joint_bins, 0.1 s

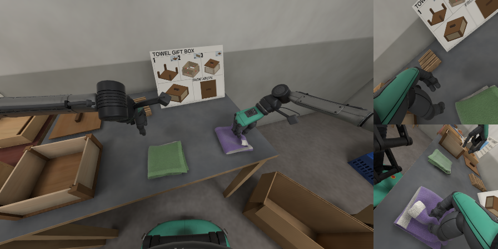R joints 82 62 -89 85 122 -69 -84, 481 -261 38, 0 1 -100, -11 99 1, 4, tips 15 30 125, 24 50 125, 8 50 126, -10 43 56, -22 42 50. L joints 106 54 -102 132 54 -85 95, 446 140 142, -1 0 -100, -97 -24 1, 32, tips 15 -24 124, 24 -70 126, 7 -70 125, -10 -41 66, -21 -39 60. Torso joints 238. Base. Head -3 40. Camera 141 -4 488, 67 -3 -74, -4 -100 1

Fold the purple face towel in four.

128 128 128 128 128 128 128 22 128 119 130 129 137 130 128 139 130 128 126 130 128 127 130 128 128 128 128 128 128 128 86 128 128 128 128 128 128 128 128 128 128 128 128 128 128 128 128 128 128 128 128 128
